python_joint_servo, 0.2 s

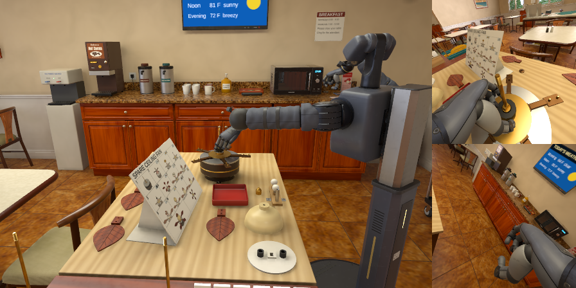R joints 73 70 -35 112 71 -90 32, 520 -369 1174, 17 0 -98, 98 0 17, 16, tips 18 25 107, 17 69 108, 7 44 74, -10 40 66, -22 39 60. L joints 83 42 -95 89 49 -108 165, 604 357 919, 42 17 -89, 36 -93 0, 34, tips 15 -13 124, 15 -80 125, 6 -43 74, -10 -40 66, -21 -39 60. Torso joints 673. Base. Camera -645 1157 1437, 81 -50 -32, -53 -85 -1
right.servo_j([1.272, 1.223, -0.604, 1.950, 1.234, -1.572, 0.551])
right.gripper.move(0.016)
right.move_thumb(0.018, 0.025, 0.107)
right.move_index(0.017, 0.069, 0.108)
right.move_middle(0.007, 0.044, 0.074)
right.move_ring(-0.010, 0.040, 0.066)
right.move_little(-0.022, 0.039, 0.060)
left.servo_j([1.448, 0.740, -1.658, 1.552, 0.854, -1.876, 2.882])
left.gripper.move(0.034)
left.move_thumb(0.015, -0.013, 0.124)
left.move_index(0.015, -0.080, 0.125)
left.move_middle(0.006, -0.043, 0.074)
left.move_ring(-0.010, -0.040, 0.066)
left.move_little(-0.021, -0.039, 0.060)
torso.move(0.673)
base.move(0.000, 0.000, 0.000)

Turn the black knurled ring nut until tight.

right.move_thumb(0.018, 0.024, 0.106)
right.move_index(0.018, 0.069, 0.108)
right.move_middle(0.007, 0.044, 0.073)
right.move_little(-0.021, 0.039, 0.060)
left.servo_j([1.448, 0.740, -1.658, 1.554, 0.855, -1.877, 2.881])
left.gripper.move(0.027)
left.move_thumb(0.015, -0.018, 0.124)
left.move_index(0.015, -0.075, 0.125)
